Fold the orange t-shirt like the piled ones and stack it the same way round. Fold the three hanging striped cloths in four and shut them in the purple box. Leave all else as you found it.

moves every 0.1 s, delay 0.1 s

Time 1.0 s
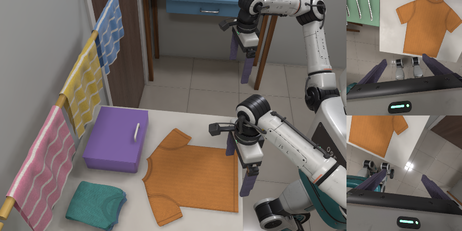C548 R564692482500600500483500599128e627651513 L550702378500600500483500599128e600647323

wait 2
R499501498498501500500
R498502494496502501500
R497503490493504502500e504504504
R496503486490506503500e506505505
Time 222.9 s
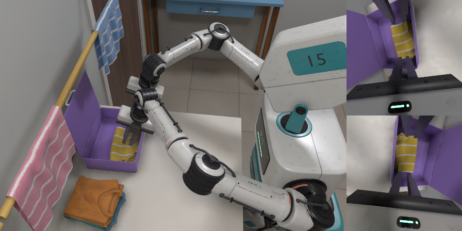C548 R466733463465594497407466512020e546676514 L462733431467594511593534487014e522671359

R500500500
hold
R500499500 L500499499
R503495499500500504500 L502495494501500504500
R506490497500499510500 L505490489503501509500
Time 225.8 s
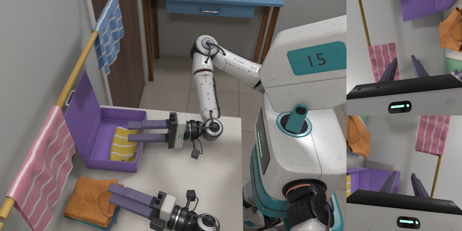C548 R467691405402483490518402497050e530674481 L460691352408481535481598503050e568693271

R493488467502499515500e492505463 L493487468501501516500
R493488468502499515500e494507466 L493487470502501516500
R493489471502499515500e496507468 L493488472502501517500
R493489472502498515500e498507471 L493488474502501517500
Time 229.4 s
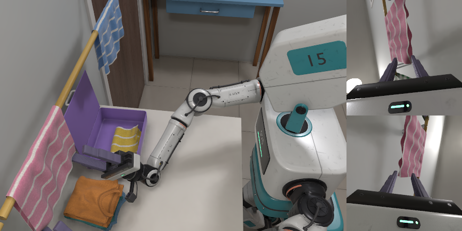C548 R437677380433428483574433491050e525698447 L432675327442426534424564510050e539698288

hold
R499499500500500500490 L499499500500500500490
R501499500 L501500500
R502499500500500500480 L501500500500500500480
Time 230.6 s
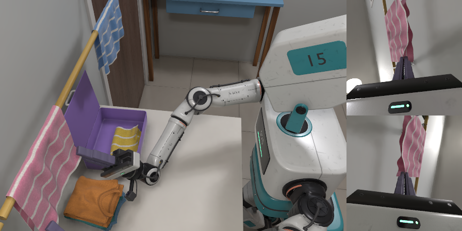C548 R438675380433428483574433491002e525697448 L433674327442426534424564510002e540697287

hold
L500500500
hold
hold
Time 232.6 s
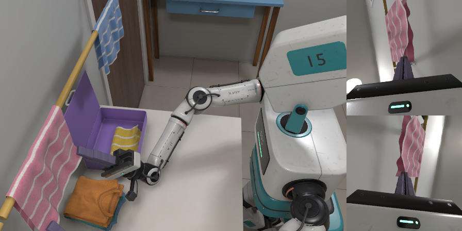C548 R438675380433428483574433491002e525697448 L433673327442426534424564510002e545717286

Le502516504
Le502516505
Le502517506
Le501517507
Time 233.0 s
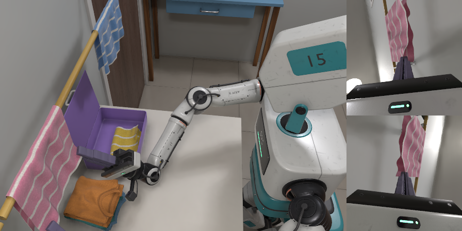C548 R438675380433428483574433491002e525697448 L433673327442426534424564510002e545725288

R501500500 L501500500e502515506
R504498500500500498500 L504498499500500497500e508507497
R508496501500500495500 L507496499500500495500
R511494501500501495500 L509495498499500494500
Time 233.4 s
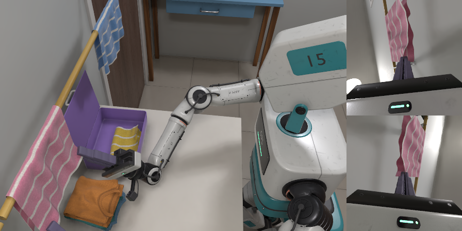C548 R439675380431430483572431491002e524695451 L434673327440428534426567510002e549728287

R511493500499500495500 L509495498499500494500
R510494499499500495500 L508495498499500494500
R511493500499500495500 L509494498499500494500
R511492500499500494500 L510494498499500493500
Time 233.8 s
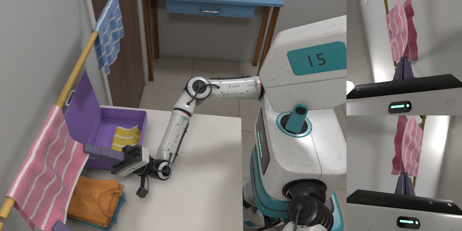C548 R444672380425436484566425491002e524690456 L438671326433434535433573509002e555726281

R512491500499500492500 L511492498499500492500
R512490500499500492500 L511491498498500491500
R513489499499500492500 L512491497498500491500
R513490499499500492500 L512490497499500491500
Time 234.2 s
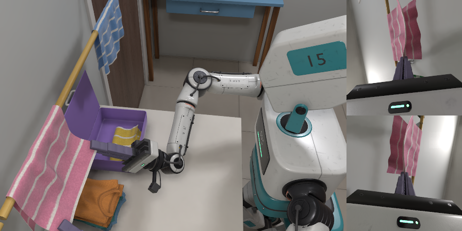C548 R450668380418445485557418493002e525684460 L443667325425444536443582507002e563721276

R513489499499500492500e503485504 L512490498499500491500
R512489499499500492500e504484504 L512490501499501491500e508510500
R512490499499500491500 L512490501499501491500e498528511
R511491499499500491500 L510492497499500492500e494530514
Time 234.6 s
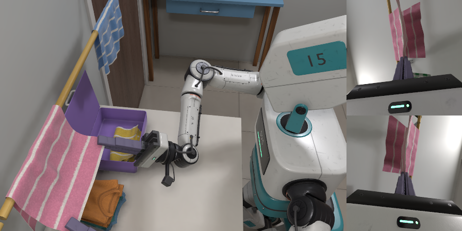C548 R456662379411457485544410494002e526677462 L449662325418457538456590506002e566726276

R511491499499500492500 L510492494499499492500
R511491499499500492500 L511492496499499492500
R511492499498500492500 L510492497499500492500
R510492499498501492500 L509492498499500492500
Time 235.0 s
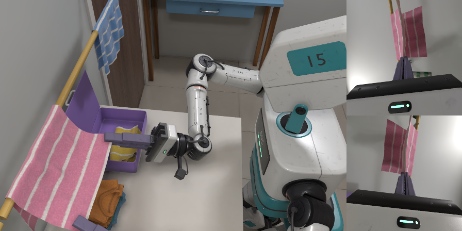C548 R461659379407467486534406496002e528673463 L453659323413467537466594505002e566728277

R509493499499500493500 L509493499499500492500
R505496500500500496500
L501499500
hold
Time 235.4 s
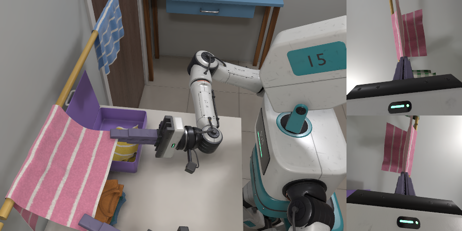C548 R464657378404475486526404497002e528671463 L456657323411475538474597503002e567724275

hold
hold
B497500499
L500500500500500499500 B487500496
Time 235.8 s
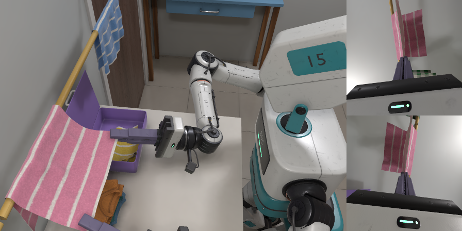C548 R464657378404475486526404496002e529671463 L456657323411475538474596504002e567724275

B472500491
L503498500 B457500487
R503499500500500499500 B449501485
B449501485
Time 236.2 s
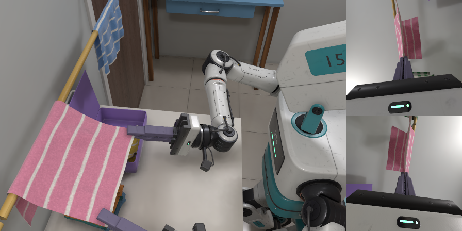C548 R480657382404475490526403496002e548671464 L470657327412475541475597504002e579724275

B456501487
B469500490
B485500495
R497501500500500500500
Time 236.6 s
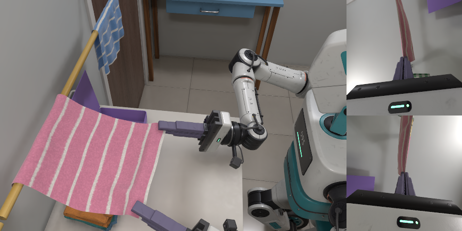C548 R495657385403475493525403495002e565671465 L483656330414475544475597505002e590724275

hold
hold
hold
hold
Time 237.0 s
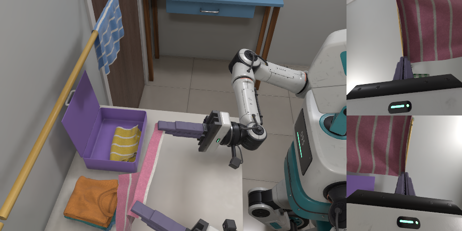C548 R493657385403475493526403495002e564671465 L482657330414475544475597505002e590724275

hold
hold
hold
hold
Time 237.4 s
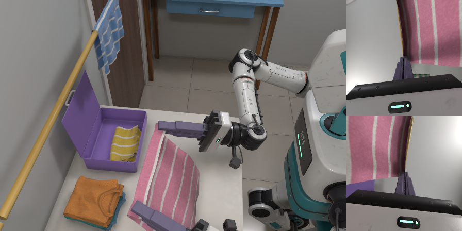C548 R494657385403475493526403495002e564671465 L482657330414475544475597505002e590724275

hold
hold
hold
hold
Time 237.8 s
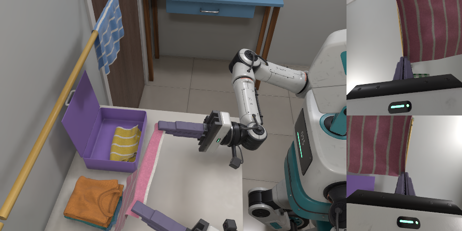C548 R494657385403475493526403495002e564671465 L482657330414475544475597505002e590724275

hold
hold
hold
hold
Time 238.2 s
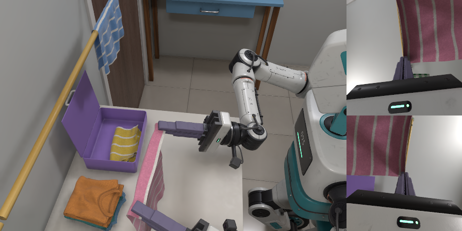C548 R494657385403475493526403495002e564671465 L482657330414475544475597505002e590724275

hold
hold
hold
hold
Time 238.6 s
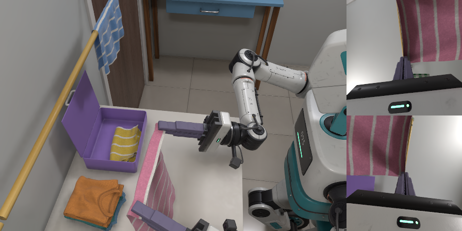C548 R494657385403475493526403495002e564671465 L482657330414475544475597505002e590724275

hold
hold
hold
hold
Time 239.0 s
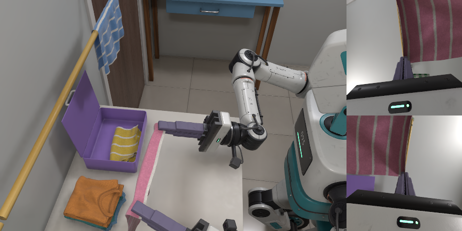C548 R494657385403475493526403495002e564671465 L482657330414475544475597505002e590724275

hold
hold
hold
hold
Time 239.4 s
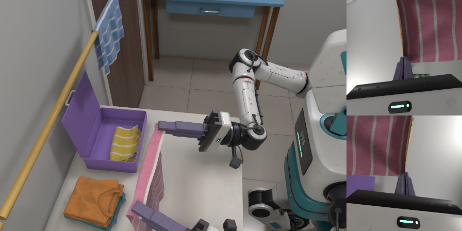C548 R494657385403475493526403495002e564671465 L482657330414475544475597505002e590724275

hold
hold
hold
hold
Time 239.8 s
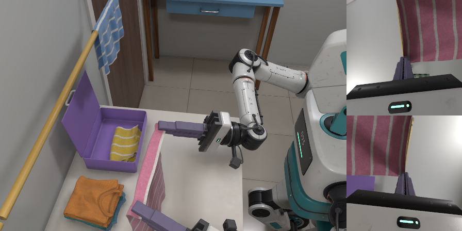C548 R494657385403475493526403495002e564671465 L482657330414475544475597505002e590724275

hold
hold
hold
hold
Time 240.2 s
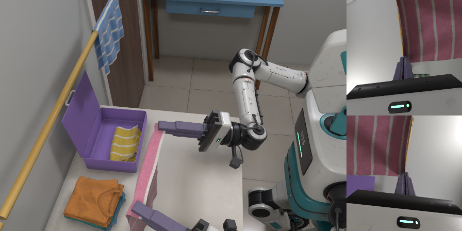C548 R494657385403475493526403495002e564671465 L482657330414475544475597505002e590724275

hold
hold
hold
hold
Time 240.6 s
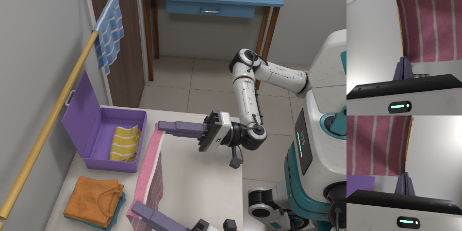C548 R494657385403475493526403495002e564671465 L482657330414475544475597505002e590724275

hold
hold
hold
hold
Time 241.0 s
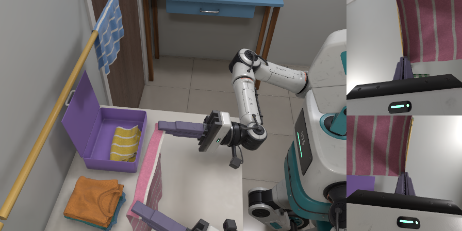C548 R494657385403475493526403495002e564671465 L482657330414475544475597505002e590724275

hold
hold
hold
hold
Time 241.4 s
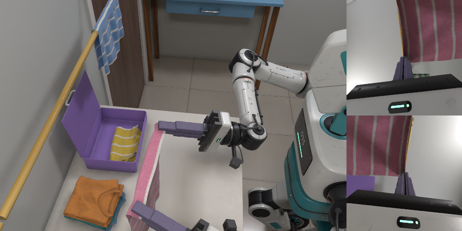C548 R494657385403475493526403495002e564671465 L482657330414475544475597505002e590724275

hold
hold
hold
hold
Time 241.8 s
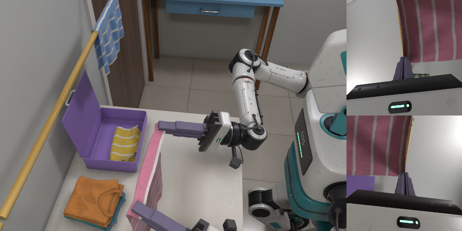C548 R494657385403475493526403495002e564671465 L482657330414475544475597505002e590724275

hold
hold
hold
R498500502500498498500 L503500502500498498500
R497500505499496497500 L506500504499496497500
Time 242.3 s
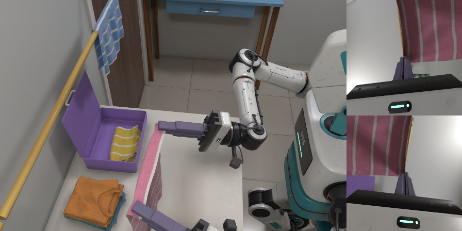C548 R493657385403475492525403495002e564671466 L482657330413476544475597505002e590724275

R498500507499496497500 L508500505499496497500
R500500507499496496500 L508501505499496496500
R502501508499497495500 L508501507499497495500
R504501511499499494500 L509500510499499494500
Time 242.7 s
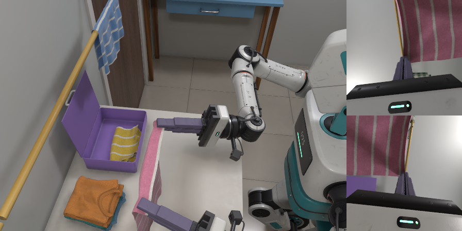C548 R493657388403481487520402498002e565671473 L486657332410481538480598502002e588724276

R507501513500500493500 L509501513499500493500
R510501515500500493500 L510502515499500493500
R512501517499500493500 L510502517499500493500e493488499
R512502518499501493500 L510502518499500493500e492487500
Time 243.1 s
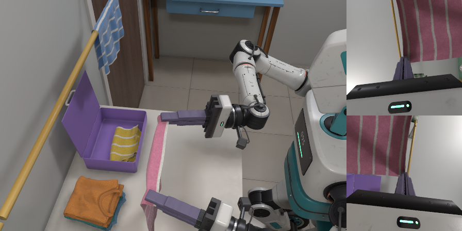C548 R497657394401490486510401498002e567670479 L490658338408491538490600501002e585719275

R512503518499501493500 L511502518499501493500
R513503519499500493500 L512502519499501493500
R513503520499500492500 L513503521499500492500
R513502521499500491500e510495518 L513503521499500492500
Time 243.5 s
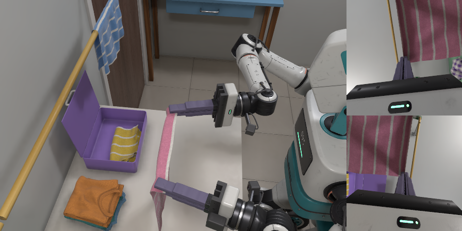C548 R502659402401501486499400500002e569669487 L495658347408501538501600500002e579714278

R513503522499500491500e511495519 L514503522499500491500
R514503523499500491500 L515503524499500491500
R515504525499501491500 L515504525499500491500
R516504525499501491500 L515505524499501491500
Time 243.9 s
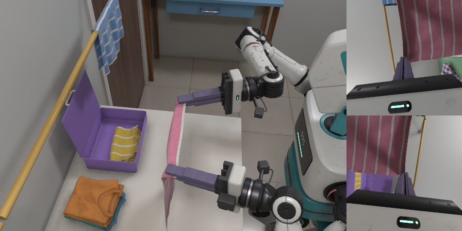C548 R509660413402514486486401502002e574668496 L502660357408514538514599498002e568708285

R516504524499500491500 L516504524499501490500
R515504523499500490500 L516504523498500490500
R514505521498500490500 L515504521498500491500
R514505518499500491500 L514505518499500492500
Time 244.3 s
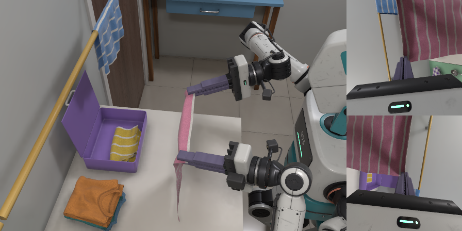C548 R516662423405527486472404504002e579668504 L509662367412528538528596496002e559699294

R514505517499501492500 L514506517499500492500
R514505516499501493500 L514506516499500493500e494481511
R514507515499500494500 L514506515499500493500e499479504
R514507514500500494500 L514506514500500493500e501479503
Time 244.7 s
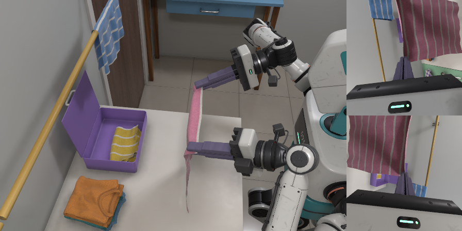C548 R523665431409539485460408505002e584669510 L516665375416539537540592494002e556690299

R514507514500500493500 L514506514500500493500e502479502
R513506513499500493500 L514507512499500494500e502481503
R512507512499500493500 L513507511499501494500e503483502
R511507510499500494500 L511507510499501493500e503484503
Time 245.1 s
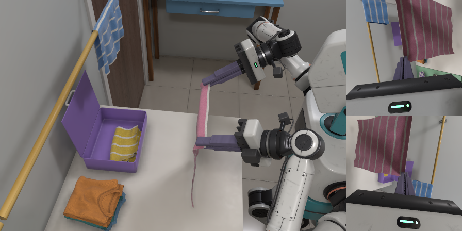C548 R528667437413546485452412506002e587670514 L521667381419546536547588494002e557682300

R510506508499500494500 L510506508499500493500e502486503
R508506506500500494500 L509506507499500494500e502488503
R506505505500501495500 L507505505500500496500e502492501
R505505504 L505504504500500498500e503494499
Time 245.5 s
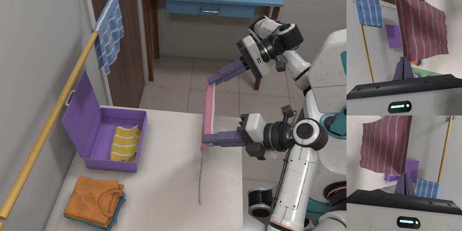C548 R533670440417554485445417507002e589671516 L526670384424554536555583493002e558676301

R505505503500500499500 L504505503e504495497
R504504502500500499500 L504504502500501499500e504496497
R502502501 Le503498497
R500501500500500499500 L500501500500500499500
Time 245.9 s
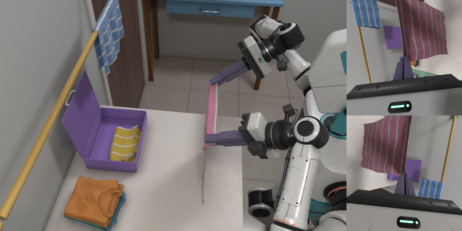C548 R535672441418555485443418507002e590671517 L527672385425555536557582492002e560675300

hold
hold
hold
hold
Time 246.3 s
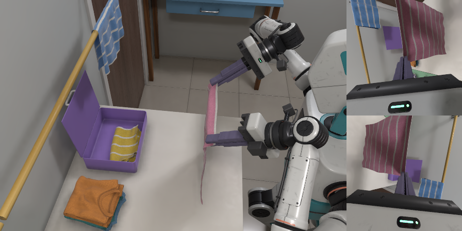C548 R534672441418556485443418507002e590671517 L527672385425556536557582492002e560675300

hold
hold
hold
hold
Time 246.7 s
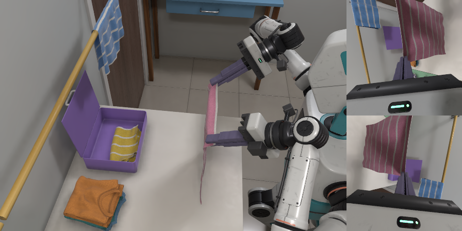C548 R534672441418556485443418507002e590671517 L527672385425556536557582492002e559675300

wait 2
R499503501 L499503500
R498506501 L499506500
R497508500 L498508501
R497509500 L496509501
R495510501 L494510500
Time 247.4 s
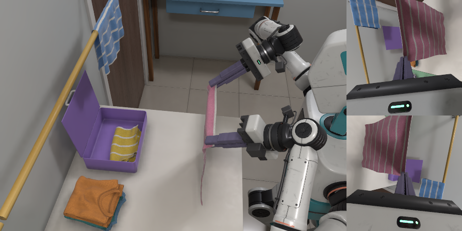C548 R534675441418556485443418507002e589673518 L526675386425556536557582492002e559677300

R493511501 L493511500
R491512501 L491512501
R489513502 L489513502
R488513502 L488513502
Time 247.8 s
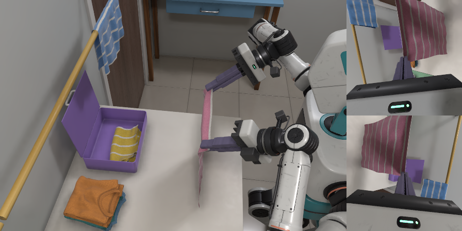C548 R529680442418556485443418507002e589677519 L522680386425556536557582492002e559681298

R487513502e502507505 L488513501
R486513501e501507504 L487513501
R486513502 L485513502
R485514502 L484514502
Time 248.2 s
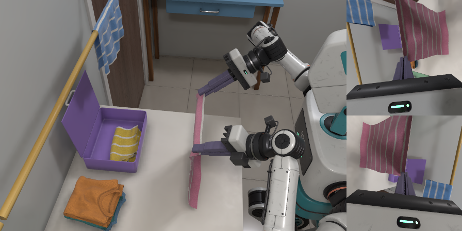C548 R523686443418556485443418507002e589681520 L516686387425556536557582492002e558685297

R484514502 L484514502
R484514502 L484514502
R483515502 L483515502
R482516503 L483515502
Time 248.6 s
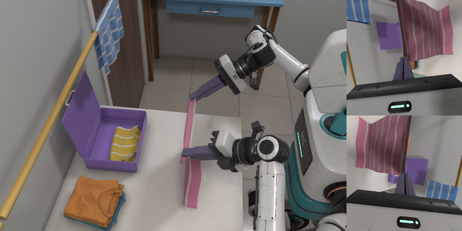C548 R517692443418556485443418507002e588685520 L510692388425556536557582492002e557690297

R482516503 L482516502
R481517502 L481517502
R480517502 L480518503
R480517502 L479518503
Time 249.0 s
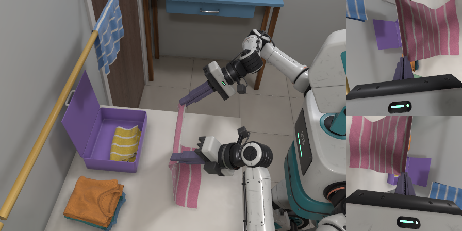C548 R508699444418556485443418507002e586690520 L501699389425556536557582492002e557696297

R480518503499500499500 L480517503500500499500
R480518503 L480518502e499507501
R480519502 L481519503
R482519502 L482518502
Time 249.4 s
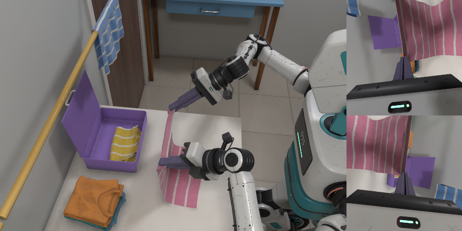C548 R499708446419556484442419508002e585696519 L492708390426557536558581492002e556700298

R484517502 L483518502
R485518502500500499500 L485518502500500499500
R485518502500500498500 L486518502500500498500
R486518502500500498500 L486518502500500498500
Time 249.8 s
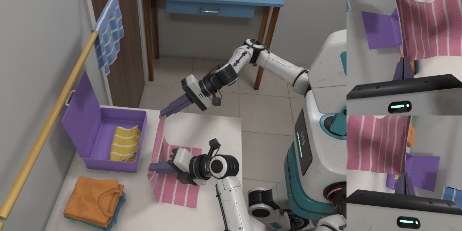C548 R492716447420557484441420508002e583700518 L485716391426557536559580492002e555704300

R487518502500500498500 L487518502500500498500
R488518502500500498500e497504497 L488518502
R488518501e498503498 L488518502500500498500
R489518501499500498500 L489518501
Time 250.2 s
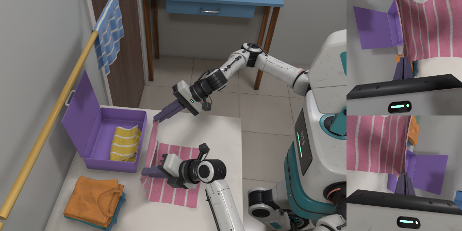C548 R486724447421560484439421508002e582702517 L479724392428559536561579492002e554707302

R489519501 L489518501500500498500
R490518501500500498500 L490518501
R492516502 L492517501500500498500e499504503
R495510501500500499500 L495510500e499500502
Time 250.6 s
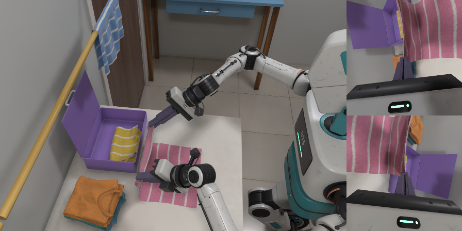C548 R481732448423562484437423508002e581705515 L474732392430562536563577492002e554710303

hold
L500500500
hold
hold
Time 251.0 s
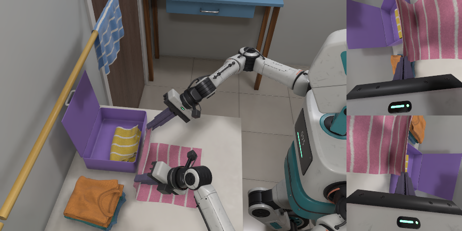C548 R480734448423562484436423508002e580705515 L473734392430562536564577492002e554710303

hold
hold
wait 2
R504503500500500499500 L503502499499500499500
R508505499500500498500 L507504499499500498500
